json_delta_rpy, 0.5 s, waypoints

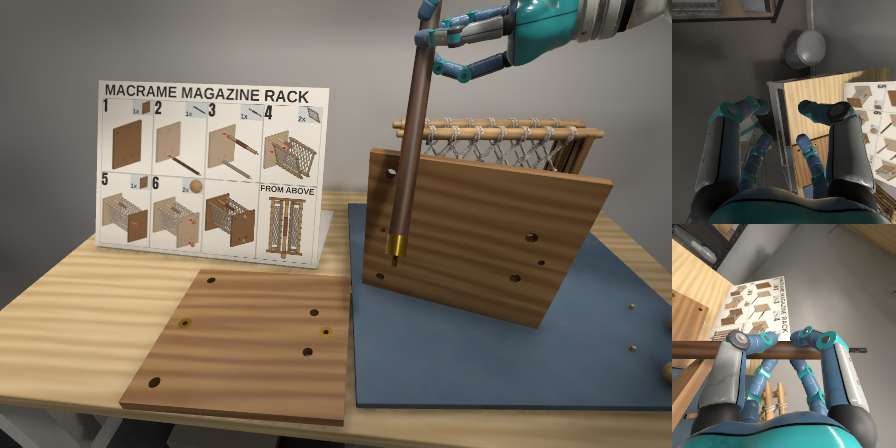R 518 -231 354, 68 71 -20, 73 -67 11, 24, tips 0 -18 122, 19 0 122, 0 19 122, -19 0 122. L 422 415 319, 34 10 -93, 89 28 36, 46, tips 0 29 123, 30 0 123, 0 -30 123, -30 0 123. Base. Head -16 34. Camera 161 -24 382, 80 -23 -56, -28 -96 0

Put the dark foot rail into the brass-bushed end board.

{"right": {"position": {"x": -66.2, "y": 118.3, "z": -45.0}, "rotation": {"roll": -16.4, "pitch": -28.0, "yaw": 19.7}, "grip": 0.07, "thumb": {"thumb_x": 0.0, "thumb_y": 24.0, "thumb_z": -15.2}, "index": {"index_x": -32.0, "index_y": -1.0, "index_z": -22.0}, "middle": {"middle_x": 0.0, "middle_y": -31.3, "middle_z": -21.3}, "ring": {"ring_x": 33.0, "ring_y": -1.0, "ring_z": -23.0}}, "left": {"position": {"x": -0.2, "y": -0.4, "z": 0.2}, "thumb": {"thumb_x": 0.0, "thumb_y": -0.1, "thumb_z": 0.0}, "index": {"index_x": 0.3, "index_y": 0.0, "index_z": 0.1}, "middle": {"middle_x": 0.0, "middle_y": -0.4, "middle_z": -0.5}, "ring": {"ring_x": 0.2, "ring_y": 0.0, "ring_z": -0.2}}, "base": {"forward": -0.2, "left": 0.0, "turn_left": 0.0}}
